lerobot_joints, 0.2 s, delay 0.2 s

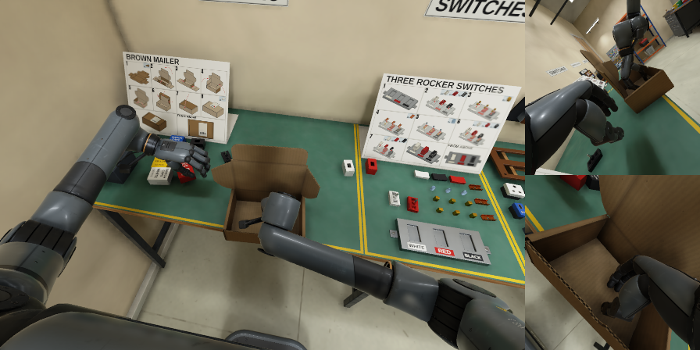R joints 31 22 -72 97 11 -73 64, 459 49 841, -15 -8 -99, 95 28 -16, 30, tips 17 22 124, 25 67 123, 6 70 124, -15 72 121. L joints 21 42 -5 72 104 -88 -89, 546 293 931, 8 -41 -91, -5 91 -41, 33, tips 17 -22 124, 26 -71 125, 6 -72 125, -15 -72 121. Torso joints 766. Base. Head 10 52. Camera 124 13 1514, 61 11 -79, 17 -98 0
{"right_j1.pos": 31.1, "right_j2.pos": 22.5, "right_j3.pos": -71.6, "right_j4.pos": 97.5, "right_j5.pos": 10.6, "right_j6.pos": -72.8, "right_j7.pos": 63.6, "right_grip.pos": 31, "right_thumb_x.pos": 17.0, "right_thumb_y.pos": 22.2, "right_thumb_z.pos": 123.5, "right_index_x.pos": 25.4, "right_index_y.pos": 66.9, "right_index_z.pos": 123.0, "right_middle_x.pos": 5.6, "right_middle_y.pos": 69.7, "right_middle_z.pos": 123.8, "right_ring_x.pos": -14.8, "right_ring_y.pos": 71.7, "right_ring_z.pos": 121.3, "left_j1.pos": 21.0, "left_j2.pos": 42.3, "left_j3.pos": -5.4, "left_j4.pos": 72.1, "left_j5.pos": 103.9, "left_j6.pos": -87.9, "left_j7.pos": -88.5, "left_grip.pos": 34, "left_thumb_x.pos": 16.5, "left_thumb_y.pos": -22.0, "left_thumb_z.pos": 124.0, "left_index_x.pos": 25.7, "left_index_y.pos": -70.9, "left_index_z.pos": 125.0, "left_middle_x.pos": 5.6, "left_middle_y.pos": -71.6, "left_middle_z.pos": 124.9, "left_ring_x.pos": -14.8, "left_ring_y.pos": -71.7, "left_ring_z.pos": 120.7, "t1.pos": 765.8, "forward.pos": 0.0, "left.pos": 0.0, "turn_left.pos": 0.0, "pan.pos": 10.0, "tilt.pos": 51.9}

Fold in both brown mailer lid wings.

{"right_j1.pos": 31.1, "right_j2.pos": 22.1, "right_j3.pos": -72.0, "right_j4.pos": 96.1, "right_j5.pos": 11.7, "right_j6.pos": -72.6, "right_j7.pos": 63.0, "right_grip.pos": 37, "right_thumb_x.pos": 16.3, "right_thumb_y.pos": 22.4, "right_thumb_z.pos": 123.1, "right_index_x.pos": 26.4, "right_index_y.pos": 76.1, "right_index_z.pos": 126.1, "right_middle_x.pos": 5.6, "right_middle_y.pos": 71.3, "right_middle_z.pos": 125.0, "right_ring_x.pos": -15.1, "right_ring_y.pos": 71.7, "right_ring_z.pos": 121.3, "left_j1.pos": 28.9, "left_j2.pos": 38.5, "left_j3.pos": -6.8, "left_j4.pos": 60.2, "left_j5.pos": 104.4, "left_j6.pos": -90.9, "left_j7.pos": -93.2, "left_grip.pos": 34, "left_thumb_x.pos": 16.6, "left_thumb_y.pos": -22.0, "left_thumb_z.pos": 123.9, "left_index_x.pos": 25.6, "left_index_y.pos": -71.6, "left_index_z.pos": 125.3, "left_middle_x.pos": 5.6, "left_middle_y.pos": -71.4, "left_middle_z.pos": 124.8, "left_ring_x.pos": -14.4, "left_ring_y.pos": -72.1, "left_ring_z.pos": 120.7, "t1.pos": 765.0, "forward.pos": -0.1, "left.pos": 0.0, "turn_left.pos": 0.0, "pan.pos": 10.0, "tilt.pos": 51.9}
